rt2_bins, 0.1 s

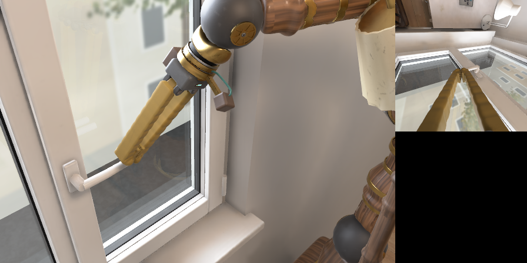R 323 535 1387, 38 42 -83, -17 91 38, 0. Camera -187 832 1865, 59 -54 -60, -68 -73 0

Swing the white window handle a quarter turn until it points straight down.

0 129 128 125 128 128 128 254
